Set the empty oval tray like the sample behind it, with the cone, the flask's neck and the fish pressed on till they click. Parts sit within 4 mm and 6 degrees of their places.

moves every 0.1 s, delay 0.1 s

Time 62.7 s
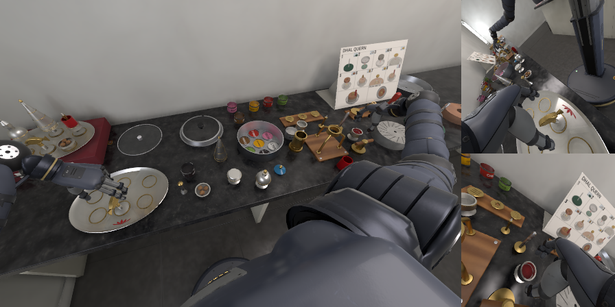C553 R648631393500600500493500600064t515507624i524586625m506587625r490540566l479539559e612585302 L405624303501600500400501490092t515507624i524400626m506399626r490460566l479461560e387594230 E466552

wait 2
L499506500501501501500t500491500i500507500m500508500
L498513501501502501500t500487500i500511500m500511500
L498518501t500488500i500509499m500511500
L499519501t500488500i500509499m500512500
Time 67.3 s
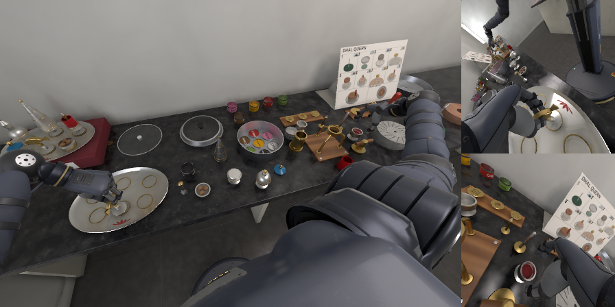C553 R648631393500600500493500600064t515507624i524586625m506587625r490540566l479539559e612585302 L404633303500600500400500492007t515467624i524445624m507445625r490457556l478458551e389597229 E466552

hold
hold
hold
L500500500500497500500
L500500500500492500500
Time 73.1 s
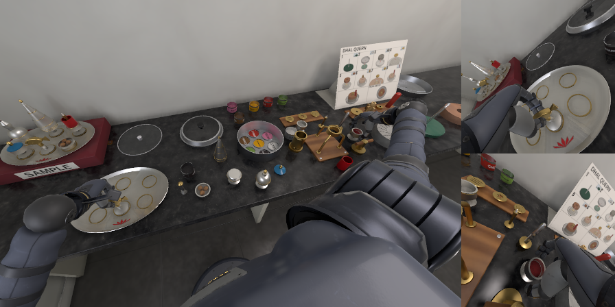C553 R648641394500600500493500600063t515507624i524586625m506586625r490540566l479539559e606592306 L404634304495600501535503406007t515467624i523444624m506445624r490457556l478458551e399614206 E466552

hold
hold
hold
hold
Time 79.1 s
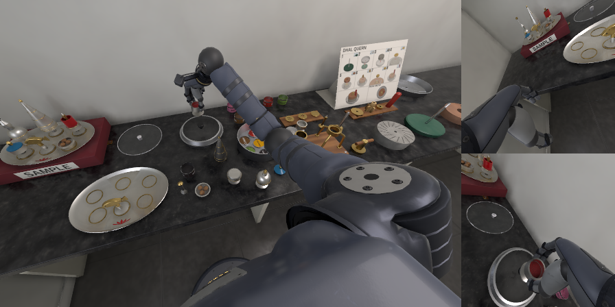C553 R464604391500600500431500572040t515518624i524573625m506572625r490543556l478542551e538597335 L364623229500600500564500423075t515498624i524409625m507409625r490460566l479461559e415592141 E466552

R454499469500494501500
R454499469500494501500
R455500469500494500500
R457499467500494500500e475493496
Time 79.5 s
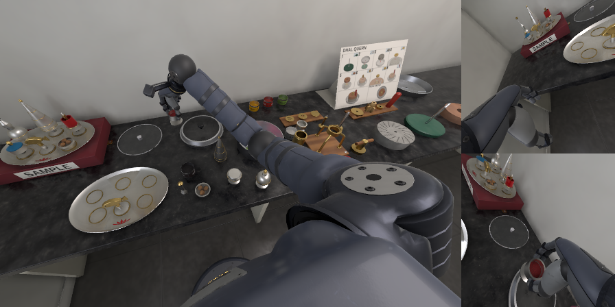C553 R444604377500600500425500566040t515518624i524573625m506572625r490543556l478542551e526598332 L364623229500600500564500423075t515498624i524409625m507409625r490460566l479461559e415592141 E466552

R460499463500494500500e484488502
R464500459500495500500e487489502
R468500456500495501500e483496495
R470499454499495501500
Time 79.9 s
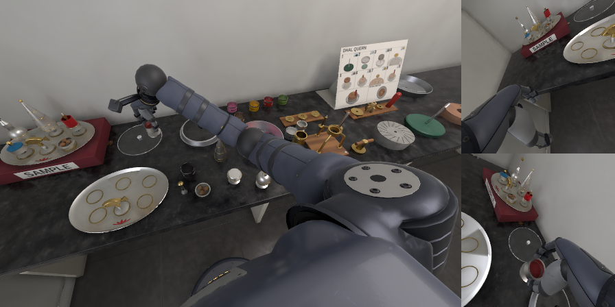C553 R427605360500600500419500559040t515518624i524573625m506572625r490543556l478542551e517594332 L364623229500600500564500423075t515498624i524409625m507409625r490460566l479461559e415592141 E466552

R470500453499495500500
R469500454500495500500
R469499454500495500500
R470499454500495500500
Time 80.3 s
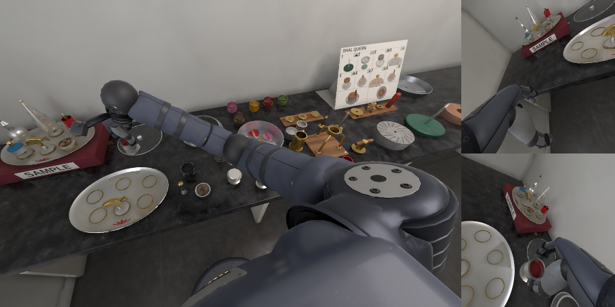C553 R412605338500600500415500552040t515518624i524573625m506572625r490543556l478542551e504594324 L364623229500600500564500423075t515498624i524409625m507409625r490460566l479461559e416592141 E466552

R470499454500495500500e477488492
R469499454500495501500e480477500
R469499455500496501500e480472501
R470500455499495500500e477470497
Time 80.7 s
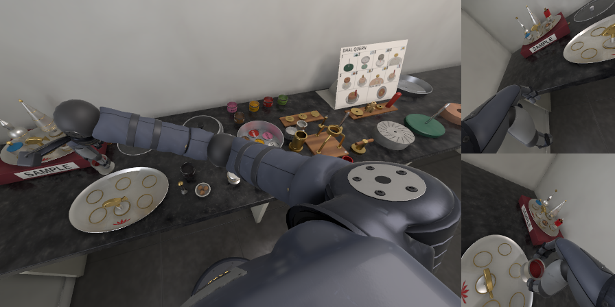C553 R401605320500600500412500547040t515518624i524573625m506572625r490543556l478542551e497590322 L364623229500600500564500423075t515498624i524409625m507409625r490460566l479461559e416592141 E466552

R470501455499495500500e476469494
R472508457500495501500e477472491
R476519463500496500500e482478490
R486535478500497500500e491488495
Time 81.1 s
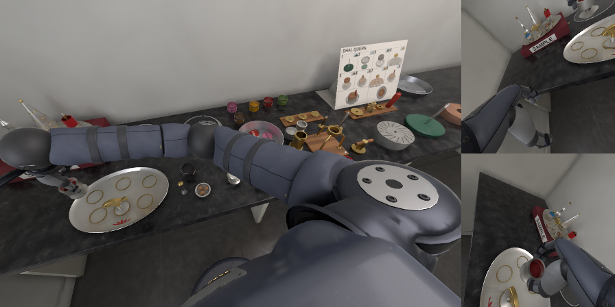C552 R388607301500600500408500540040t515518624i524573625m506572625r490543556l478542551e487577319 L364623229500600500564500423075t515498624i524409625m507409625r490460566l479461559e416592141 E466552

R495548493e499498500
R501553501499499501500e504510500
R502549502e504518496
R501537501t499512498m500495499
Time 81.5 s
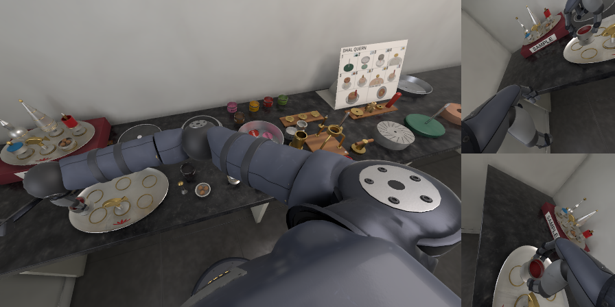C553 R386630297500600500408500538040t515518624i524573625m506572625r490543556l478542551e485577316 L364623229500600500564500423075t515498624i524409625m507409625r490460566l479461559e415592141 E466552

R500524499500499500500
R500511499
R501504500
hold
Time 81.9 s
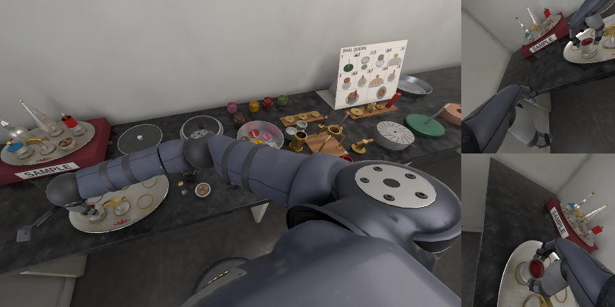C552 R386637297500600500407500537040t514518624i524573625m506573625r490543556l478542551e485581315 L364624229500600500564500423075t515498624i524409625m507409625r490460566l479461559e416592141 E466552

Rt502511499
hold
hold
hold
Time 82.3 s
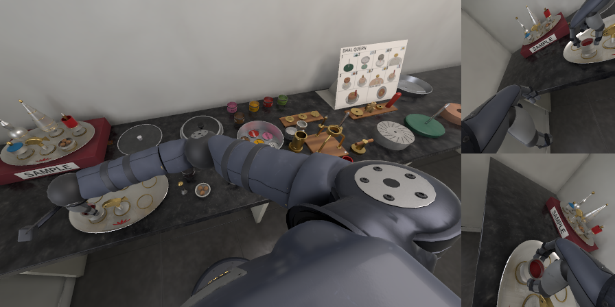C553 R386637297500600500407500537040t515518624i524573625m506573625r490543556l478542551e485581315 L364623229500600500564500423075t515498624i524409625m507409625r490460566l479461559e416592141 E466552

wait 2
R500504499
R499507498
R499508498499500500500
R499505499
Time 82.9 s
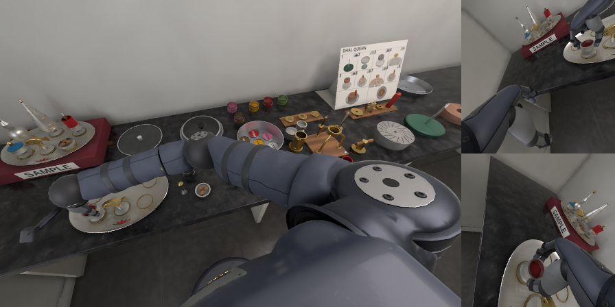C553 R386639297500600500407500537040t515518625i524573625m506572625r490543556l478542551e485582314 L364623229500600500564500423075t515498624i524409625m507409625r490460566l479461559e416592141 E466552

R500503500
hold
R501501500
hold
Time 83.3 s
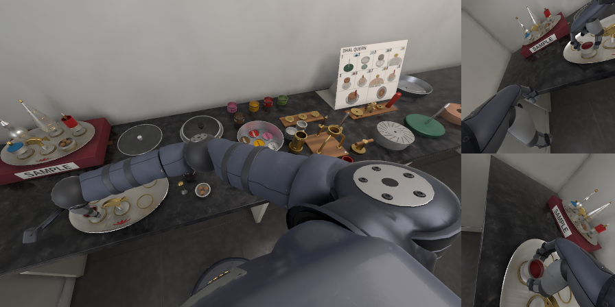C553 R386640297500600499407500537040t515518625i524573625m506572625r490543556l478542551e485583314 L364623229500600500564500423075t515498624i524409625m507409625r490460566l479461559e416592141 E466552

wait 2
Rt500506499i500497499m500498499
Rt500501500i500500501m500499500
Rt500498500i500502500m500502500
Rt500497500i500503500m500503500
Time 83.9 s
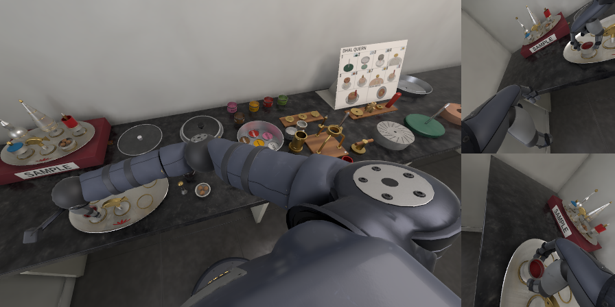C553 R386640297500600499407500537042t515516625i524574626m506574625r490543556l478542551e485583314 L364623229500600500564500423075t515498624i524409625m507409625r490460566l479461559e415592141 E466552

Rt500496500i500504500m500504500
Rt500493500i500508500m500508500r500499502l500499501
Rt500492500i500511500m500511500r500497503l501497503
Rr500498506l501498505
Rr500499504
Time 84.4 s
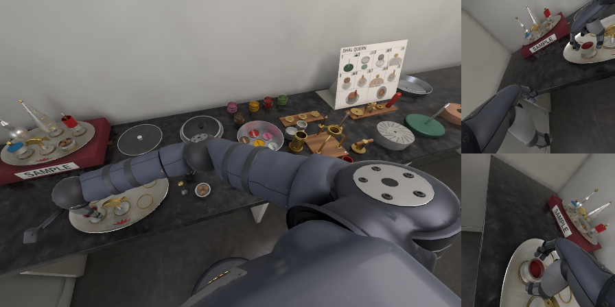C553 R386640297500600499407500537058t515510625i524583626m506582625r490541558l478540552e485583314 L364623229500600500564500423075t515498624i524409625m507409625r490460566l479461559e416592141 E466552

Rl500500502
R500494500r500500502l500500502
R500484500
R502471502r500500502
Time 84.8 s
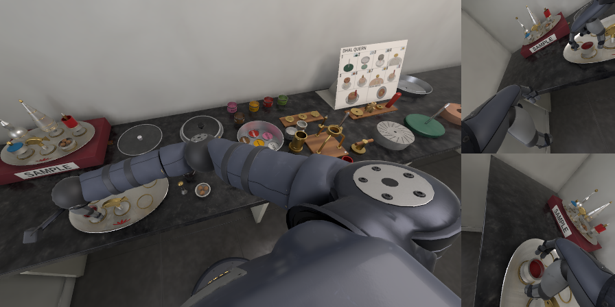C553 R386640297500600499407500537065t515506625i524587626m506587625r490540562l478539556e485582314 L364623229500600500564500423075t515498624i524409625m507409625r490460566l479461559e416592141 E466552

R505460506r500500502l500500502
R513463517r500500502e511481522
R524478531r500500502e523484531
R532492542l501500501e532490534
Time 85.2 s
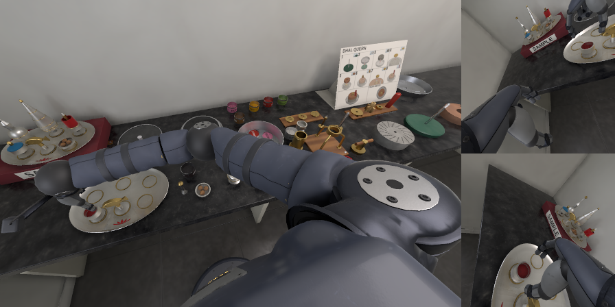C552 R388625300500600499407500537065t515506624i524587626m506587625r490540565l478539559e488576320 L364624229500600500564500423075t515498624i524409625m507409625r490460566l479461559e416592141 E466552

R534498545e537494532
R534500545 L503500505
R534500544 L506500513500502500500
R533500543 L511499524500505500500
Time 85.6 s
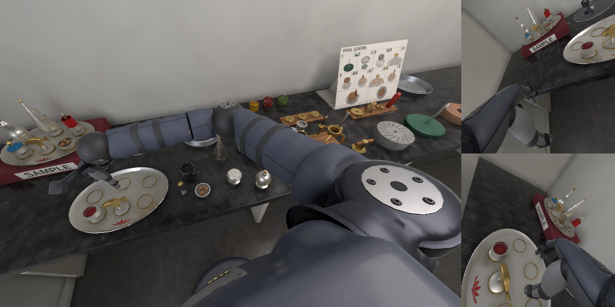C553 R402623319500600499407500537065t515506624i524587626m506587625r490540566l479539559e502573334 L365623230500600500564500423075t515498624i524409625m507409625r490460566l479461559e415592141 E466552

R533501544 L517500536500507500500
R534501544e538496516 L521500544500509500500
R535500544e538494514 L523499547501510500500
R536500541e537496511 L524499546501509500500
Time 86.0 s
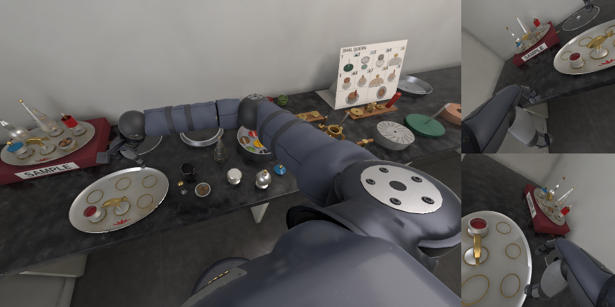C552 R416623338500600499407500537065t515506624i524587626m506587625r490540566l479539559e519573342 L371623244500600500556500417075t515498624i524409625m507409625r490460566l479461559e404589148 E466552

R538500536e538497509 L524500543500509500500
R540500532e539497507 L524500541500509500500e479513538
R542499532e540496505 L527500542501509500500e491533544
R544500532e540496503 L532499544501510500500e497537549
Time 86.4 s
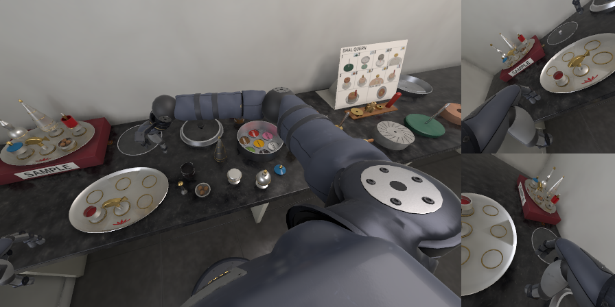C553 R432623354500600499407500537065t515506624i524587626m506587625r490540566l479539559e536571346 L381623263500600499545499411075t515498624i524409625m507409625r490460566l479461559e390586162 E466552

R545500533e539495501 L534499542501511500500
R545501533e538495499 L535499540500511500500
R544500533501500500500 L536500538500510500500
R544499533 L538499536501510500500
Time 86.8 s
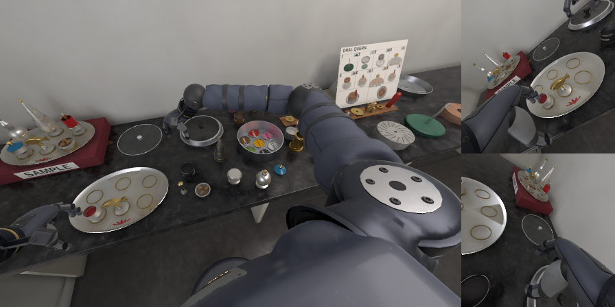C553 R451623368500600499407500537065t515506624i524587626m506587625r490540566l479539559e553569347 L395623281500600499530500405075t515498624i524409625m507409625r490460566l479461559e389600183 E466552

R546499531 L541500533501511499500
R548500528 L542500531500511499500
R550500524 L544499530500510500500
R551500520e534493489 L545499527500510500500
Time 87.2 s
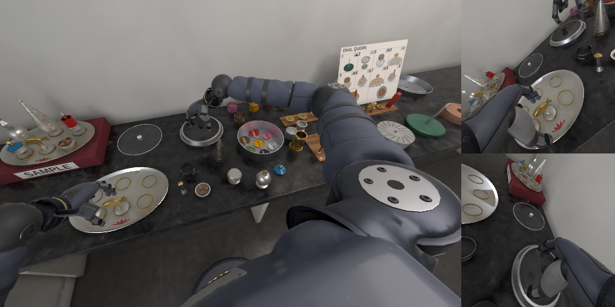C553 R474623383500600500407500537065t515506624i524587626m506587625r490540566l479539559e571567344 L414623298500600500513500401075t515498624i524409625m507409625r490460566l479461559e394609208 E466552

R552500519e531492489 L546500524501510500500
R552500518e529493488 L547500522501510500500
R552500517 L548500520500510500500
R552500518 L549500518500510500500
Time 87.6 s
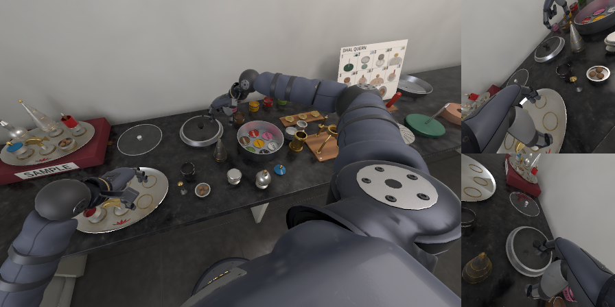C553 R493623391500600500407500537065t515506624i524587626m506587625r490540566l479539559e582565340 L432623307500600500500500400075t515498624i524409625m507409625r490460566l479461559e399612220 E466552

R552500518 L550501516500510499500
R553500517 L550503515500510500500
R553500514500499499500 L549508513500510500500
R554500511 L547514511501509500500
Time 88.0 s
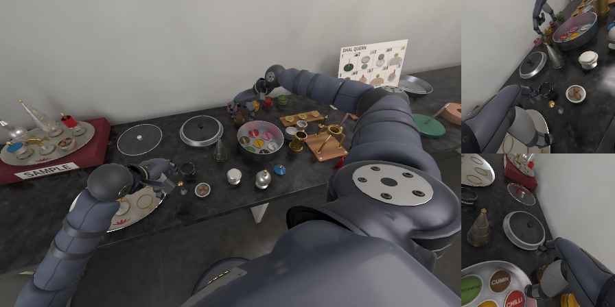C553 R516623399500600500407500537065t515506624i524587626m506587625r490540566l479539559e592563334 L453624315500600499485499401075t515498624i524409625m507409625r490460566l479461559e409614234 E466552

R554500507 L543520509501508499500
R555499504 L535521506500507499500
R555499503500500500500 L523517503500505500500
R555500503 L513511501501503500500
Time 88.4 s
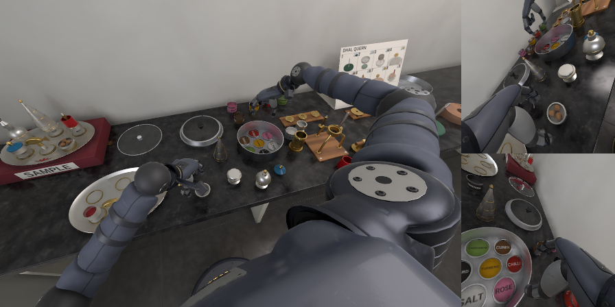C553 R542623403500600500407500537065t515506624i524587626m506587625r490540566l479539559e601560327 L473632320500600499471499404075t515498624i524409625m507409625r490460566l479461559e419617240 E466552

R554501502 L506506501
R554500503 L502503500
R555499503 L500501500
R554502503
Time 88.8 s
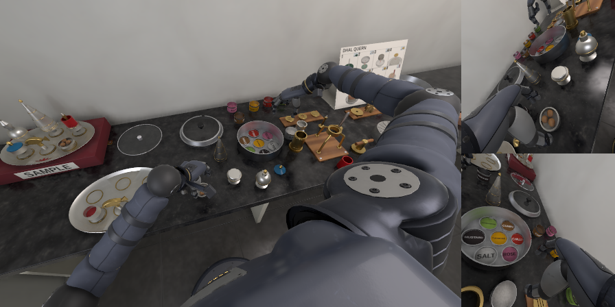C553 R563623404500600500407500537065t515506624i524587626m506587625r490540566l479539559e605558324 L475635320500600500470500405075t515498624i524409625m507409625r490460566l479461559e420618240 E466552

R550508502
R539513502
R521516501
R506514501
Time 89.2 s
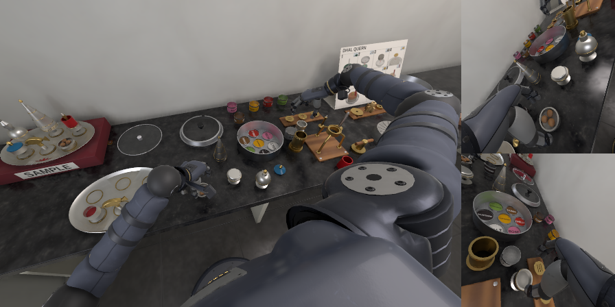C553 R585627406499600500407499537065t515506624i524587626m506587625r490540566l479539559e604561324 L475635320500600500470500405075t515498624i524409625m507409625r490460566l479461559e420618240 E466552

R501510500e497501502
R500505500e498499501
Re499499501
R500500499
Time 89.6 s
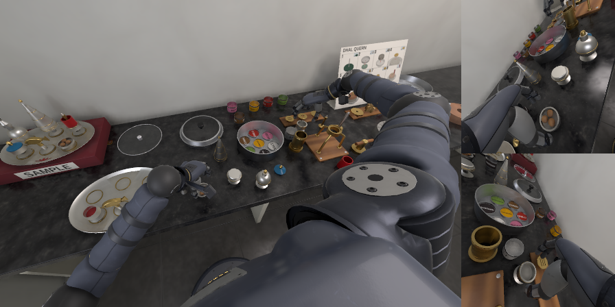C553 R586631406500600500407500537065t515506624i524587626m506587625r490540566l479539559e603561325 L475635320500600500470500405075t515498624i524409625m507409625r490460566l479461559e420618240 E466552

hold
hold
L499506499
L499513499
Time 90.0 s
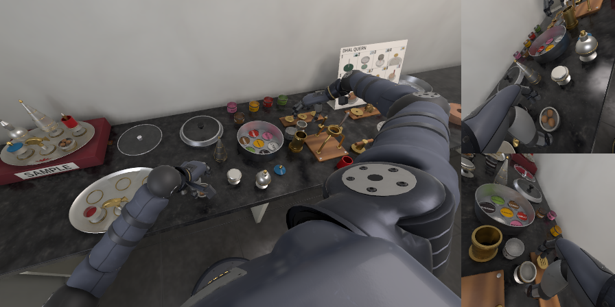C553 R586631406500600500407500537065t515506624i524587626m506587625r490540566l479539559e603561325 L475636320500600500470500405075t515498624i524409625m507409625r490460566l479461559e420618239 E466552

L499519499500501500500
L500520500
L500516500
L500511500
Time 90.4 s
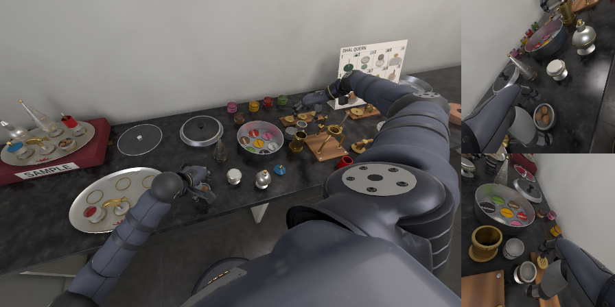C553 R586631406500600500407500537065t515506624i524587626m506587625r490540566l479539559e603561325 L475644320500600500469500405075t515498624i524409625m507409625r490460566l479461559e421620236 E466552

L500506500
hold
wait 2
Lt500495500i500505500m500505500
hold
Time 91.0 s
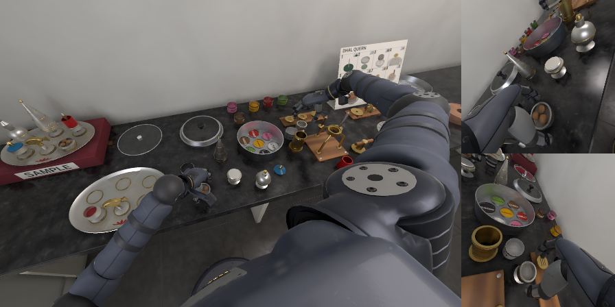C553 R586631406500600500407500537065t515506624i524587626m506587625r490540566l479539559e603561325 L475645320500600500469500405075t515498624i524409625m507409625r490460566l479461559e421620236 E466552

Lt500495500i500505500m500505500
Lt500495500i500505500m500505500
Lt500495500i500505500m500505500
Lt500495500i500505500m500505500
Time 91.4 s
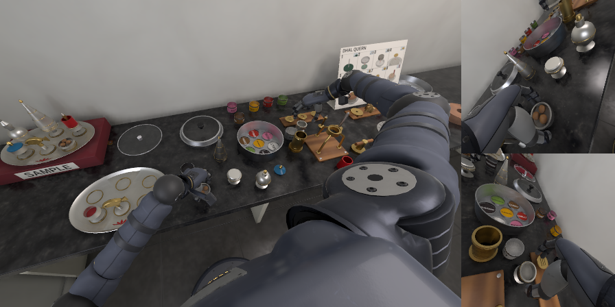C553 R586631406500600500407500537065t515506624i524587626m506587625r490540566l479539559e603561325 L475645320500600500469500405060t515491624i524416625m507416625r490460566l479461559e421620236 E466552

Lt500495500i500505500m500505500
Lt500496500i500505500m500505500
Lt500501500i499500500m500505500
Lt500496500i499501500m500501500
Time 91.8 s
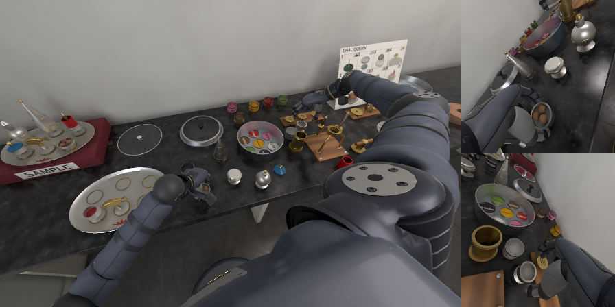C553 R586631406500600500407500537065t515506624i524587626m506587625r490540566l479539559e603561325 L475645320500600500469500405053t515488624i524421626m506421626r490460566l479461559e421620236 E466552

Lt501491499i499503499m500502499r500499498l500500498
Lt501486499i500506500m500504499r500500497
L499495499r500500497l501500497
L499486499t500488499i500507500m500507499r500500497
L500474500i499508499r500500497l501500498
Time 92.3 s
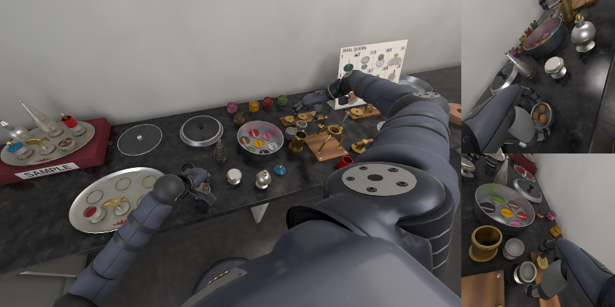C553 R586631406500600500407500537065t515506624i524587626m506587625r490540566l479539559e603561325 L475645320500600500469500405051t515487624i524421626m506421626r490460563l479461557e421620236 E466552

L501462500r500500497l500500498
L496455500499501500500
L490454499499502500500r500499497l500500498
L478464496500503500500
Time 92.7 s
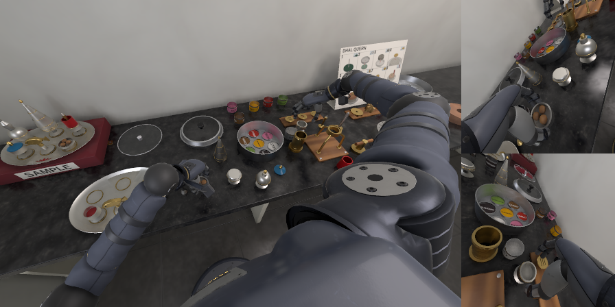C553 R586631406500600500407500537065t515506624i524587626m506587625r490540566l479539559e603561325 L474630320500600500469500405051t515487624i524422626m507422626r490460560l479461554e419616242 E466552

L463481493500503500500i499506499l500499498
L452494491500503500500t501487499r499499498
L449499490500504499500
L450500490500504499500
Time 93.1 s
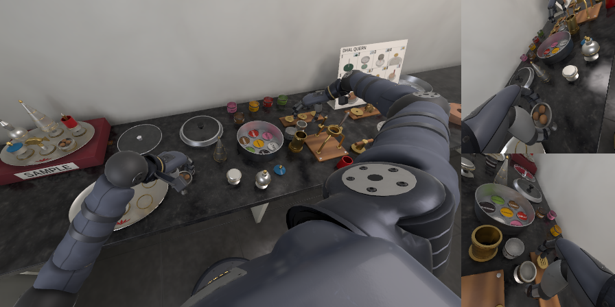C553 R586631406500600500407500537065t515506624i524587626m506587625r490540566l479539559e603561325 L457620317500600500464500407051t515487624i524421625m507422626r490459557l479460552e407611236 E466552

L450501491500504500500r500498499l500499499
L451501491499504501500
L451500491499504500500
L455508492500503500500
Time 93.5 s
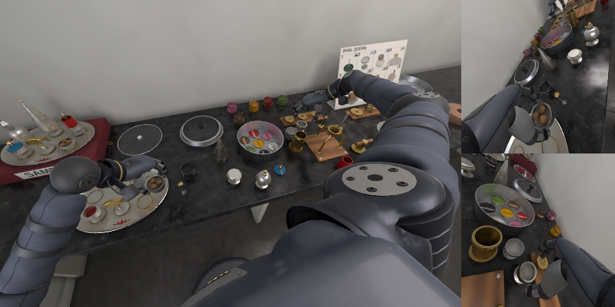C553 R586631406500600500407500537065t515506624i524587626m506587625r490540566l479539559e603561325 L436620312500600500458500409051t515487625i524421625m507422626r490457556l478459551e396607225 E466552

L464523493500502500500
L477535495500502500500
L490540498
L499537500
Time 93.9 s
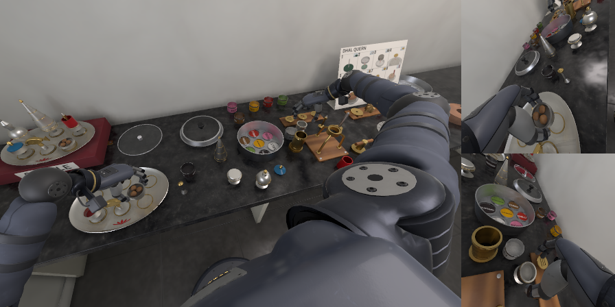C552 R586631406500600500407500537065t515506624i524587626m506587625r490540566l479539559e603561325 L423631310500600500455500411051t515487625i524421625m507422626r490457556l478459551e395609216 E466552

L501527500
L501515500
L500506499
hold
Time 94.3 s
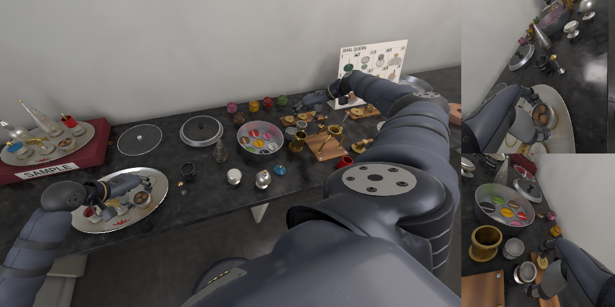C553 R586631406500600500407500537065t515506624i524587626m506587625r490540566l479539559e603561325 L423641310500600500455500411051t515487625i524421625m507422626r490457556l478459551e397611214 E466552

hold
L500500500500501500500
hold
hold
